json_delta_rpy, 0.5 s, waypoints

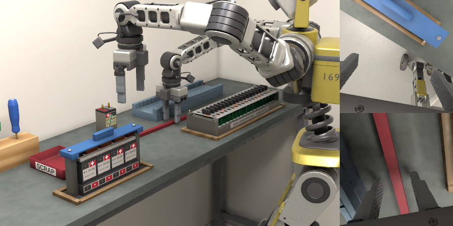R 489 -112 25, 0 0 -100, -93 36 0, 42. L 419 381 265, 0 0 -100, 0 -100 0, 110. Base. Camera -183 1695 687, 33 -89 -32, -94 -35 -1

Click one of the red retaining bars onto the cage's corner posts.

{"right": {"position": {"x": 0.6, "y": -0.5, "z": -7.6}, "rotation": {"roll": 0.1, "pitch": -0.1, "yaw": -0.1}, "grip": 0.02}, "left": {"position": {"x": -0.1, "y": -0.1, "z": 0.1}}}
